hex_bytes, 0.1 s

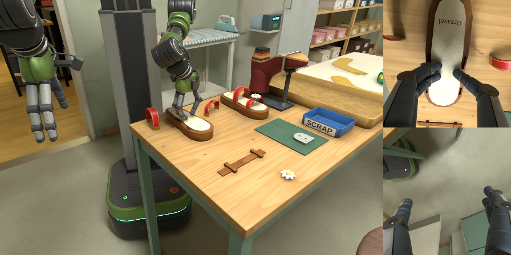R -295 243 476, 0 100 0, 21 0 -98, 126, tips 0 -75 146, 12 74 147, -12 74 147. L -18 401 803, 0 100 0, 80 0 60, 20, tips 0 19 145, 12 -18 147, -12 -18 147. Base. Camera 455, -1 50 87, 100 1 0

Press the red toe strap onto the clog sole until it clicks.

8008008008008008000008008008008008008008008008007FD7EB801800800800D6F800800800800800800800800800800800800
